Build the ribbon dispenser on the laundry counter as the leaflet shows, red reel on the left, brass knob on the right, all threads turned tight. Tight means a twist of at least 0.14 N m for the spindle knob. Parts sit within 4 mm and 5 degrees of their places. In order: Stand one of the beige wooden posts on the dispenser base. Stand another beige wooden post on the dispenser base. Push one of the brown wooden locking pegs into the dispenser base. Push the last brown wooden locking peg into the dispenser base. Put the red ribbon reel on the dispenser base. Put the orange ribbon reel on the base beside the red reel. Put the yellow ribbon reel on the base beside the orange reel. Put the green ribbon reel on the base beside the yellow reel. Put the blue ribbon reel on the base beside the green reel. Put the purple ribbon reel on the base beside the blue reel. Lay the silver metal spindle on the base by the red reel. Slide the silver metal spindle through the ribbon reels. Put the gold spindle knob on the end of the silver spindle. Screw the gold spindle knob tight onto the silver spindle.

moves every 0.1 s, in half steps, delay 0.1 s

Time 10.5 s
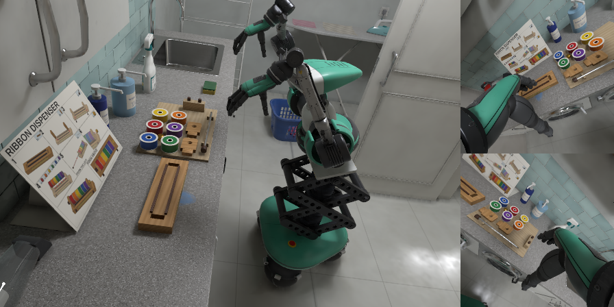C536 R534621589500600500400500495096t515488623i521606624m504606625r487607622l472604602e576627654 L528633490500600500600500506096t515512623i521394624m504394625r487393622l472396602e600651472

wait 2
R500502500 L500502500
Re499492508 Le508494494
Re499486515 Le513490492
Re503480518 Le516484491
Re500480519 L500504500e516486489
R498502499e502476520 Le521482488
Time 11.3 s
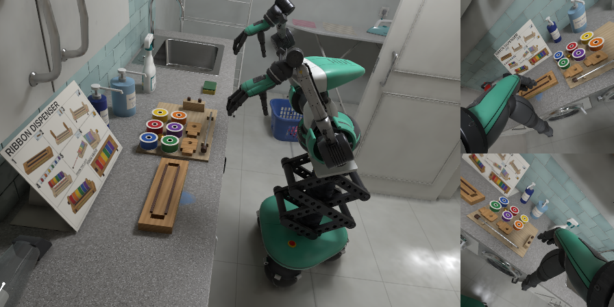C536 R534621589500600501400500495096t515488623i521606624m504606625r487607622l472604602e576624657 L528633490500600500600500506096t515512623i521394624m504394625r487393622l472396602e602649471

Re503472522 Le523478489
Re503470522 Le523478487
Re505468523 Le525474487
Re506466521 Le527472488
Re508466522 Le528470491
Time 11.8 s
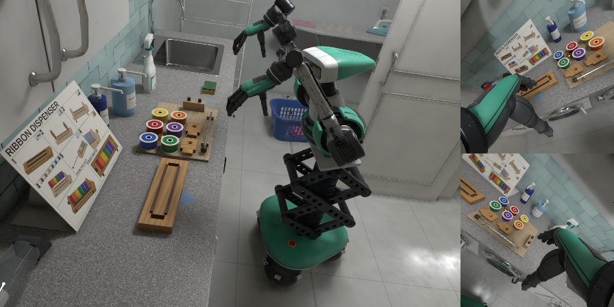C536 R533621589500600501400500495096t515488623i521606624m504606625r487607622l472604602e577617662 L528633490500600500600500506096t515512623i521394624m504394625r487393622l472396602e608643468

R500502500e508466520 Le527468490
Re507466517 L500500500e526468492
Re508466515 Le525468494
Re508468515 Le523470493
Re506468513 Le521470494
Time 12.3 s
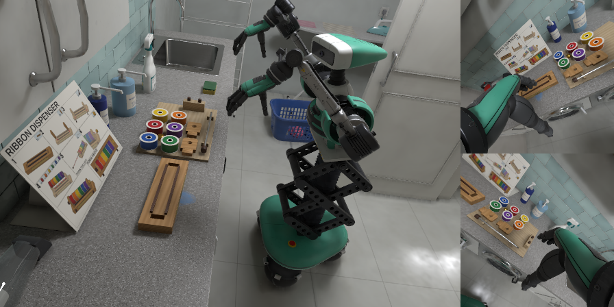C536 R533621589500600501400500495096t515488623i521606624m504606625r487607622l472604602e579608667 L528633490500600500600500506096t515512623i521394624m504394625r487393622l472396602e615635465

Re506466513 L500498500e521468494
R502498501e507468511 Le520468496
R502498501e508472509 Le518472496
Re504478508 Le514478496
Re504480506 L500498500e511480497
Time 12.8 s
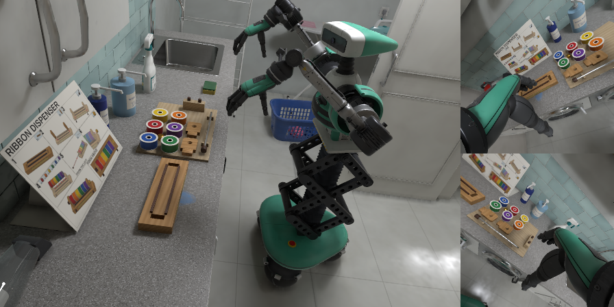C536 R534621589500600500400500495096t515488623i521606624m504606625r487607622l472604602e581599670 L528633490500600500600500506096t515512623i521394624m504394625r487393622l472396602e621627464

R500498500e505482504 Le509482499
Re503488503 L502498501e507488498
R502496501 Le504490499
hold
L500498500
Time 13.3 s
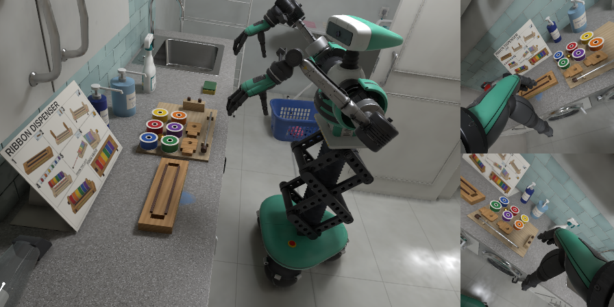C536 R534621589500600500400500494096t515488623i521606624m504606625r487607622l472604602e582595671 L528633490500600500600500506096t515512623i521394624m504394625r487393622l472396602e623623464

hold
hold
hold
hold
B502503499
R500498500 B506510498
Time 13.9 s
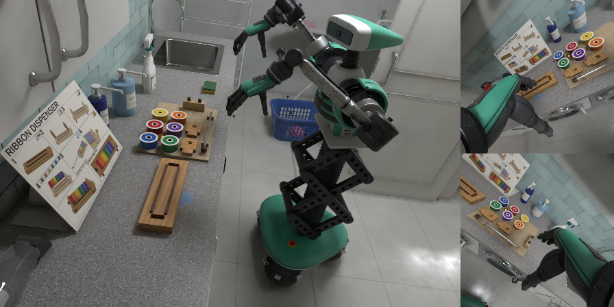C536 R534621589500600500400500495096t515488623i521606624m504606625r487607622l472604602e582595671 L528633490500600500600500506096t515512623i521394624m504394625r487393622l472396602e623623464

B511520497
B516529495
B521537493
B525544492
B529551491
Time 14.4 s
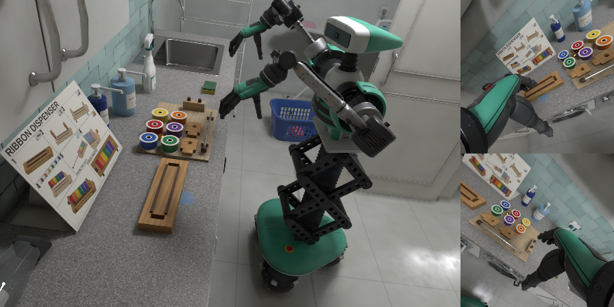C536 R528621580500600500400500496096t515488623i521606624m504606625r487607622l472604602e577595660 L521633480500600500600500504096t515512623i521394624m504394625r487393622l472396602e615623452

B532556490
B534559489
B535561488
B535562488
B534560489
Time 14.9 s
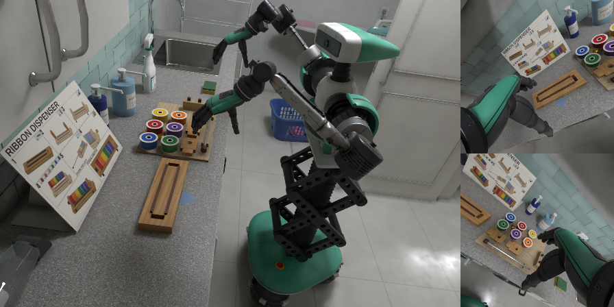C536 R512621554500600500400500500096t515488623i521606624m504606625r487607622l472604602e564595633 L501633455500600500600500500096t515512623i521394624m504394625r487393622l472396602e595623424

B533557490
B531553491
B527547491
B522540492
B518532494
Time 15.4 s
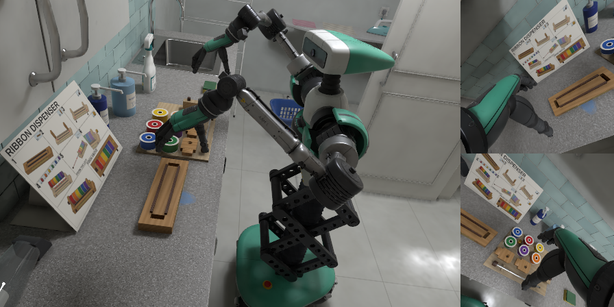C536 R495621529500600501400500503096t515488623i521606624m504606625r487607622l472604602e551595606 L481633431500600501600500497096t515512623i521394624m504394625r487393622l472396602e574623397

B513524496
B508514498
hold
hold
hold
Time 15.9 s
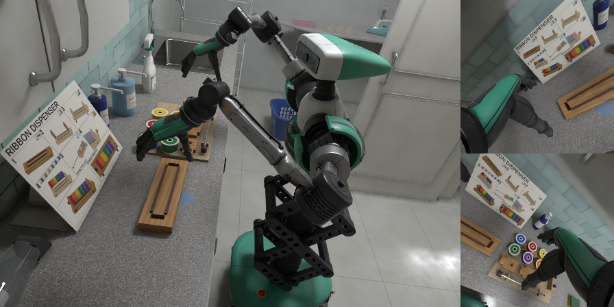C536 R489621520500600501400500505096t515488623i521606624m504606625r487607622l472604602e545595597 L473633422501600501600500495096t515512623i521394624m504394625r487393622l472396602e566623387

hold
hold
hold
hold
hold
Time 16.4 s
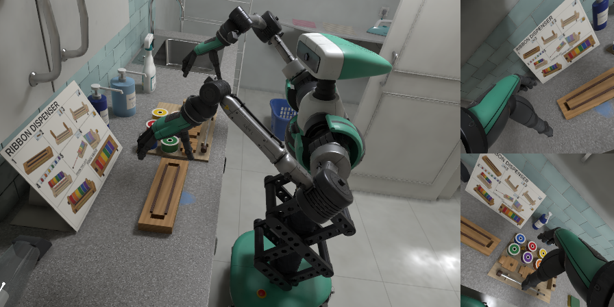C536 R489621521500600500400500505096t515488623i521606624m504606625r487607622l472604602e546595597 L474633422500600500600500495096t515512623i521394624m504394625r487393622l472396602e566623387

hold
hold
Li501500500m501500500r500516501l500505502
Li502500500r500543492l502529507
Lm502500500r502563465l506558492
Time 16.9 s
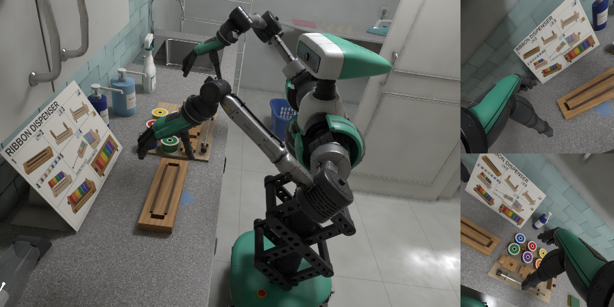C536 R490621521500600500400500505096t515488623i521606624m504606625r487607622l472604602e546595597 L474633423500600500600500495096t515512623i521394624m504394625r487396622l472397603e566623387

Li502500500r503549448l507559464
Lr502524457l505535455
Lr501504479l501509468
Ll500499486
Lr500500498
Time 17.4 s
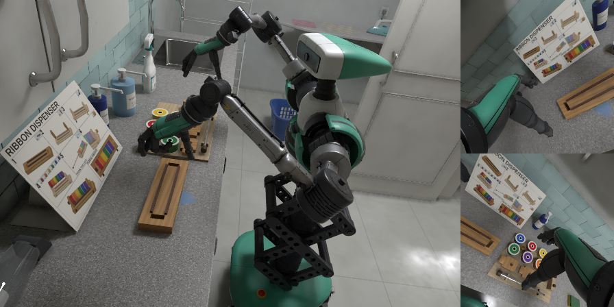C536 R490621521500600500400500505096t515488623i521606624m504606625r487607622l472604602e546595597 L474633423500600500600500495096t515512623i524395624m506394625r490460571l478462566e566623387

Ri499500500m500496500 Lr500499496l501500496
Ri497500500m500476497r500484501l500495502 Lr500500498
Ri496500500m501449480r500456492l502471507 Lr500500498
Ri495500500m502444456r502437465l506442492 Lr500500499
Rm502464456r503451448l507441464
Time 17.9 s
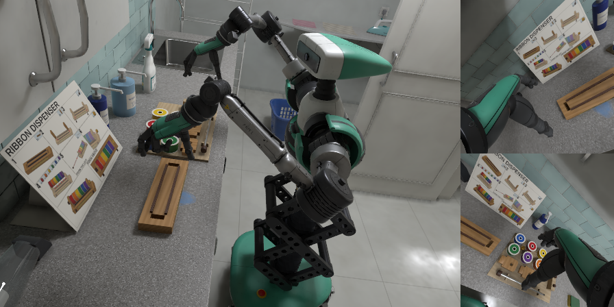C536 R490621521500600500400500505090t515488623i519606624m504581621r487588622l472596606e546595597 L474633423500600500600500495096t515512623i524395624m506394625r490460567l479461560e566623387

Rm501487472r502477456l505465455
Rm501497491r501496479l501491465
Rm500499495r500500495l500500488
Rr500500498l501500498
Rr500500498l501500498
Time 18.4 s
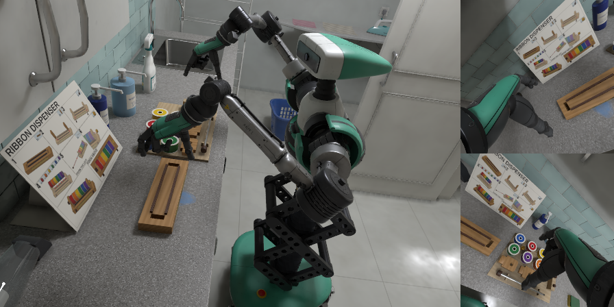C536 R490621521500600500400500505071t515488623i515605624m506543577r490539570l478538562e546595597 L474633423500600500600500495096t515512623i524395624m506394625r490460567l479461560e566623387

R503502497496498499500r500500498
R506506489491498495500r500500498
R510510484484496490500
R514514477479494487500l500501499
R522516472472492482500r500501499
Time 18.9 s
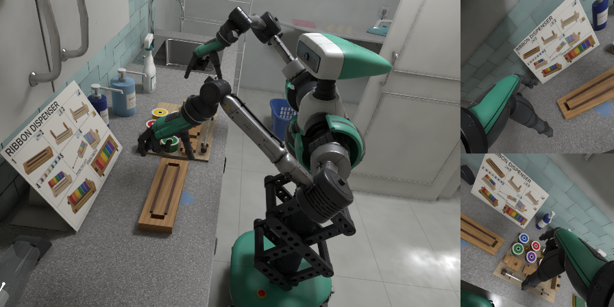C536 R491622519503600495400504503072t515488623i515605624m506544575r490539567l479538560e545597598 L474633423500600500600500495096t515512623i524395624m506394625r490460567l479461560e566623387

R526514467465492480500
R532510462460494476500
R537504460453494471500
R541496461448494466500e485560531
R543484466441496461500
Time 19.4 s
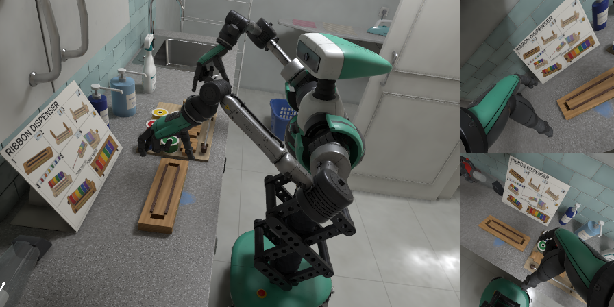C536 R499625508524590464403522492072t515488623i515605624m506544575r490540566l479539560e542605603 L474633423500600500600500495096t515512623i524395624m506394625r490460567l479461560e566623387

R546472471436498458500
R542456480434500453500
R539442492430502449500e504574537 Le500500500
R532430506428506444500e511576537
R520422523427508440500e520578540
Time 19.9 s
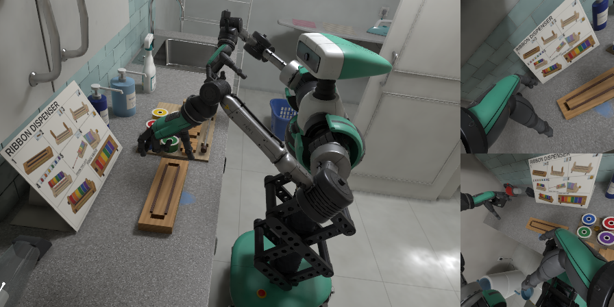C536 R511614500551543426417548471072t515488623i515605624m506544575r490540566l479539560e541622612 L474633423500600500600500495096t515512623i524395624m506394625r490460567l479461560e566623387

R507414542427510435500e528578541
R494412563426512431500e539576542
R479416582427514429500e545572541
R466424596427516427500e554564539
R455436609431516424500e561558537
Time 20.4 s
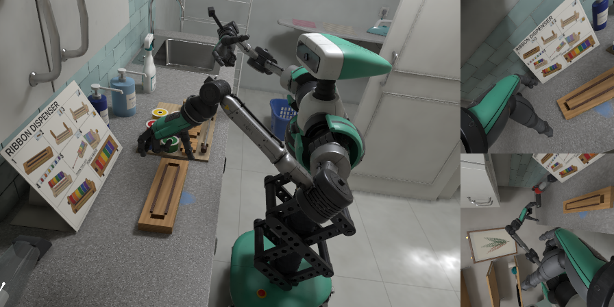C536 R512590512543461419445560442072t515488623i515605624m506544575r490540566l479539560e550640623 L474633423500600500600500495096t515512623i524395624m506394625r490460567l479461560e566623387

R448452618433516423500
R442472622436516422500
R436492622436516420500
R422512626432516412500
R400536635423518396500
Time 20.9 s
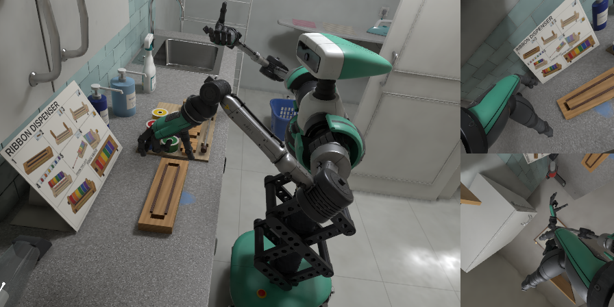C536 R496577543484412456474547415072t515488623i515605624m506544575r490540566l479539560e567651632 L474633423500600500600500495096t515512623i524395624m506394625r490460567l479461560e566623387

R384562651410518385500
R385586666394520382500e537506508
R403608676384522387500e534504507
R431622669379526396500
R461636647381528403500
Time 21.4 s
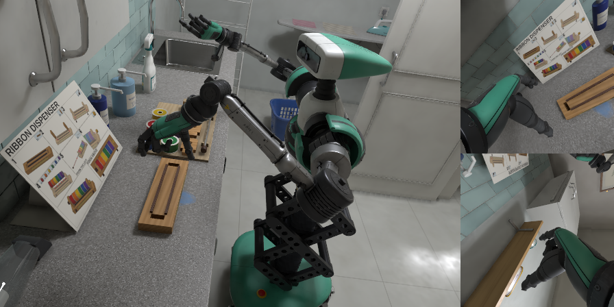C536 R466596586410463524479487403072t515488623i515605624m506544575r490540566l479539560e580652635 L474633423500600500600500495096t515512623i524395624m506394625r490460567l479461560e566623387

R492638620385530409500e526494504
R516632592391530415500e522496503
R533612566398528426500e516492503
R540588545410524436500e518494504
R543562529420520444500e509488503
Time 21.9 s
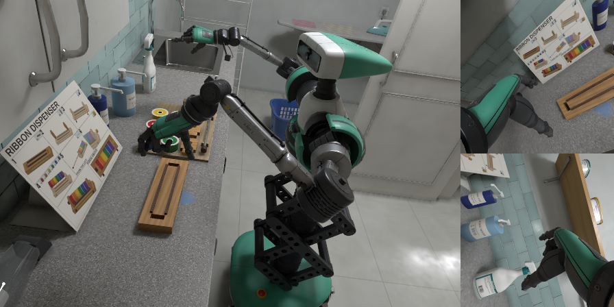C536 R464633614430566528430445454072t515488623i515605624m506544575r490540566l479539560e587650637 L474633423500600500600500495096t515512623i524395624m506394625r490460567l479461560e566623387

R545540517428516451500e509486503
R546530507434512457500e512492502
R546516501439508461500e512492502
R546506496444506465500e508486503
R542502493450504466500e508488503
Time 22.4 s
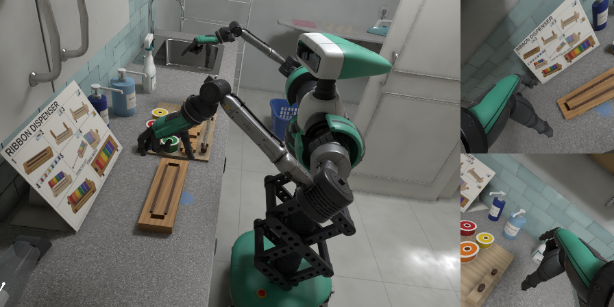C536 R477645617467592481406465495072t515488623i515605624m506544575r490540566l479539560e589649637 L474633423500600500600500495096t515512623i524395624m506394625r490460567l479461560e566623387

R537494489457502471500e504490501
R535488491462500475500e504488501
R532488492466500480500e504492501
R528488492472500482500e504492501
R523488493477498486500e502496501
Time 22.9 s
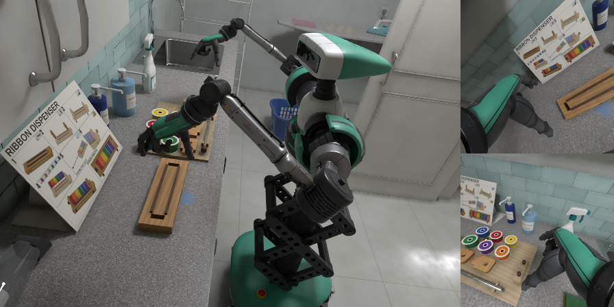C536 R487644613489584447401490505072t515488623i515605624m506544575r490540566l479539560e591648637 L474633423500600500600500495096t515512623i524395624m506394625r490460567l479461560e566623387

R516488495484498490500e502494501
R511494497490498492500
R507496498
R503498499498500499500
R500498500
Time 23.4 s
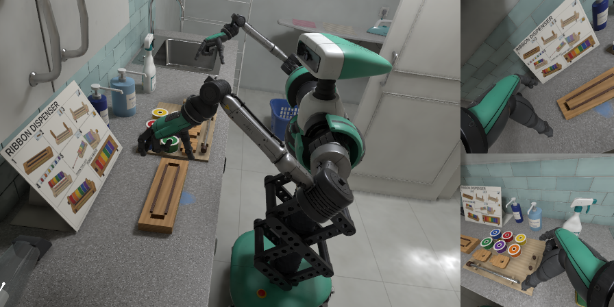C536 R492642612496577436400499505072t515488623i515605624m506544575r490540566l479539560e591647638 L474633423500600500600500495096t515512623i524395624m506394625r490460567l479461560e566623387

hold
hold
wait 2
R477512505t500502501i500492502 L503506518t500497501i500506501m500503500
R454524512498498499500t500508502i500486502 L504512539t500492501i500511501m500508500
R439532520t500512501i500484501e493376496 L502518562498498499500t500488501i500514501m500512500
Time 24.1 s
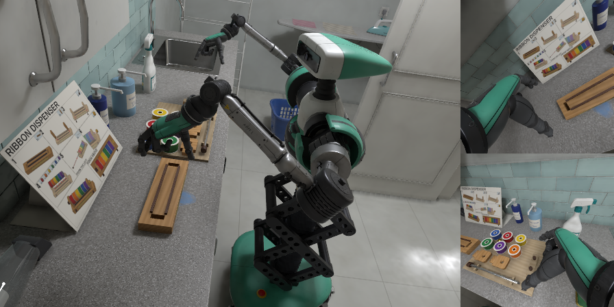C536 R490642612496577436400499505071t515488623i515604624m506544575r490540566l479539560e591645638 L474633424500600500600500496096t515512623i524396625m506394625r490460567l479461560e566623387

R430536525500502500500t500514501i500488500 L502522575496498501500t500489501i500511500m500512500
R428538520t500510500i500490500 L505528586496496501500t500490500i500504500m500510500
R433532518i500488500 L506530597496496501500t500495500i500503500m500505500
R450526511t500502498i500488500 L507532604496496501500t500496500m500503500e461472527
R475514504t500507499i500488500 L509532606496496501500t500492500i500506500m500504500r500500499l500500499e457466534
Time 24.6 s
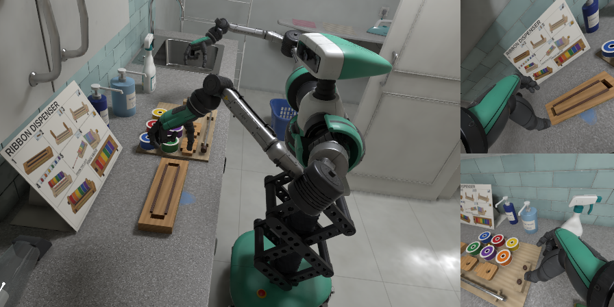C536 R474651617497576435400500504044t515504625i515582626m506544575r490540566l479539560e582619634 L475640444500600497600500498071t515496625i524410626m506410625r490460567l479461560e560620390

Rt500511500i500495500 L509534604496496499500t500499500i500501500m500501500l500499500e453466541
Rt500512500i500495500 L509534604496496499500t500492500i500503500m500504500l500500499e448466548
Rt500511500i500496500 L509534604496496501500t500503500i500497500m500499500l500500501
Rt500510500 L507534604496496501500i500498500
Rt500502500i500495499 L506536603497496501500
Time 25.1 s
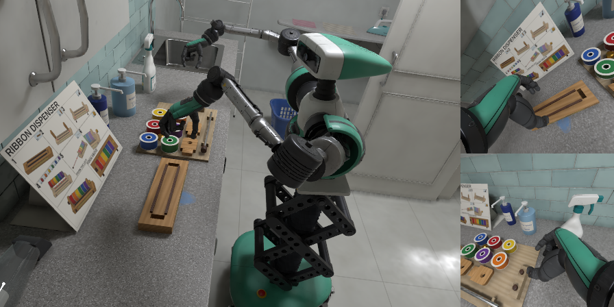C536 R471652618496576435400499505025t515517624i515571626m506543574r490540566l479539560e579618633 L477649471501600493600499502061t515490625i524414626m506414625r490460566l479461559e547611402

Rt501514497i502482495m500500498r500500498l500500498 L507536604497496501500e446474579
Rt500503500i500499500m500500499r500499500l500499500 L507534604496496501500e450474587
Rt500507499i500495499r500500499 L508534602496496501500e452482594
Rt499497501i498510502m500500501r500500501l500500501 L508538602496496501500e454492599
L507538604496496501500e459498602
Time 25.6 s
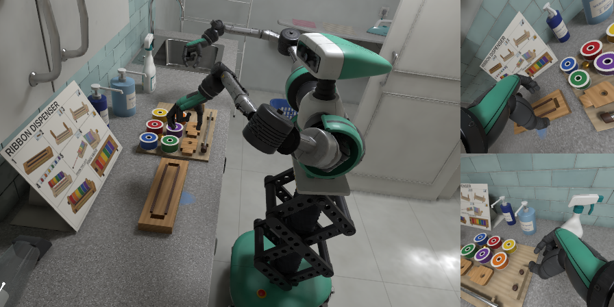C536 R471653618496576435400499505011t516527624i516563624m506544573r490540566l479539559e579618633 L479658498501599489600500506067t515494625i524412626m506412625r490460566l479461560e532605423

Ri499506501 L508538602496496499500e464504606
L508538602496496499500e473508607
L508540602497496501500e480514609
L508544602497496501500e487522609
L506542601496496501500e492532611
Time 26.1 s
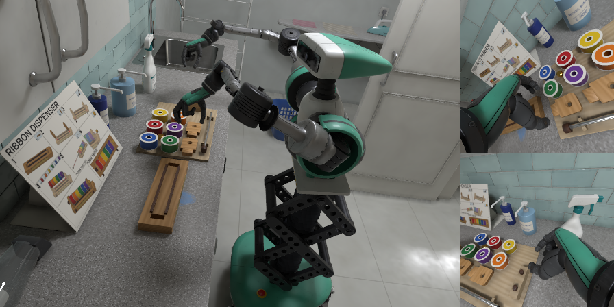C536 R471653618496576435400499505016t515525624i515568625m506544574r490540566l478539560e579618633 L481668525502599484600499510067t515494625i524412626m506412625r490460566l479461560e524606451

L507542599496496501500e491556609
L507548597497496501500e492580601
L507554593497496501500e500596595
L504552577e507590580
L503542554499498502500e512566553
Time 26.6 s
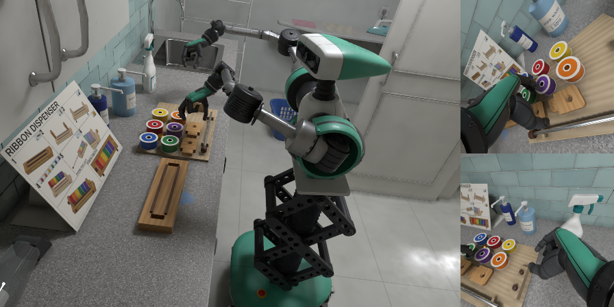C536 R471653618496576435400500505016t515525624i515568625m506544574r490540566l478539560e579619633 L483681551503598480599500514067t515494625i524412626m506412625r490460566l479461560e522623479

L502530526e507540530
L499512508e502520507
Le499504502
hold
L500500500
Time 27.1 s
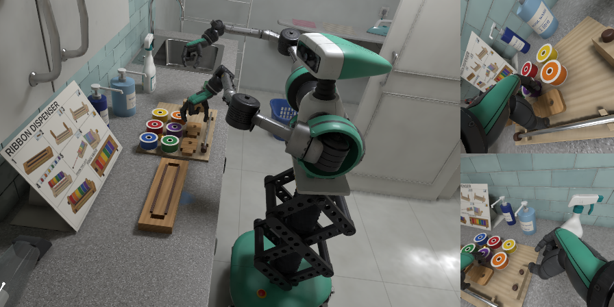C536 R471653618496576435400499505016t515525624i515568625m506544574r490540566l478539560e579618633 L484687558503598480599500515067t515494625i524412626m506412625r490460566l479461560e524632487

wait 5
R501498498 L501498498
hold
hold
hold
L500504500
L501512498e497514501
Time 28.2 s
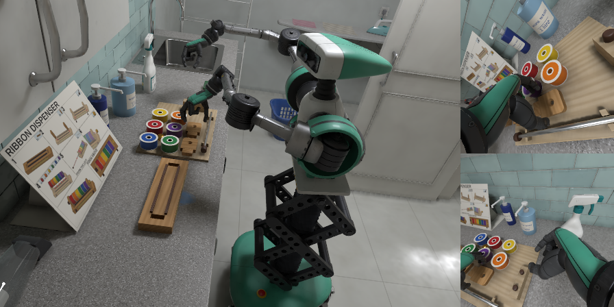C536 R471653618496576435400499505016t515525624i515568625m506544574r490540566l478539560e579618633 L483687558502598480599500514067t515494625i524412626m506412625r490460566l479461560e524632487

L501520498e496528499
L501526498e496530499
L501528498e498526499
L499528497e499524497
L498524499e500524500
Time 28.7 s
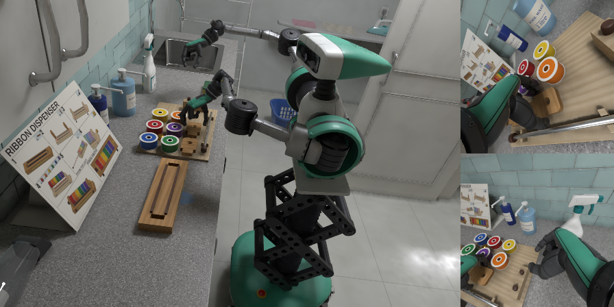C536 R471653618496576435400500505016t515525624i515568625m506544574r490540566l478539560e579618633 L484693558503598480599500514067t515494625i524412626m506412625r490460566l479461560e523638486

L498522499e500522500
L498516499
L498510499
L500504500
hold
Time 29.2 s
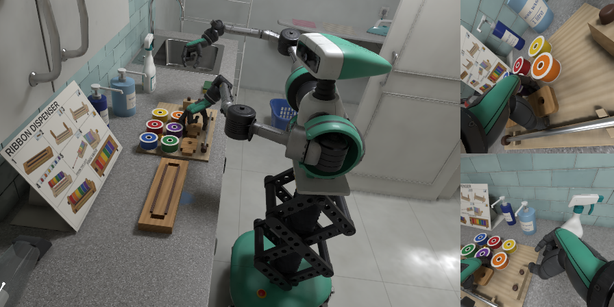C536 R471653618496576435400499505016t515525624i515568625m506544574r490540566l478539560e579618633 L483698558503598480599500514067t515494625i524412626m506412625r490460566l479461560e523642487

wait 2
Lt500498500i500502500m500503500
Lt500493500i500508500m500505500
Lt500490500i500510500
Lt500496500i500505500m500505500
Lt500502500i500505500m501500500
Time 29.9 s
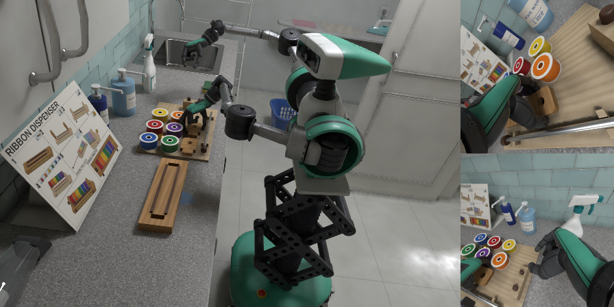C536 R471653618496576435400499505016t515525624i515568625m506544574r490540566l478539560e579618633 L483698558502598480599501514060t515490625i523416626m506415625r490460566l479461560e523642487

Lt500495500i500503500m500503500l500500499
Lt501477497i499511499m500510498r500499498l500500498
Lt503461491i499518498m499518496r500500497l501500497
Lt503459489i499521497m500521495r500500497
Lt503459488i499524496m500523494r500500497l501499497
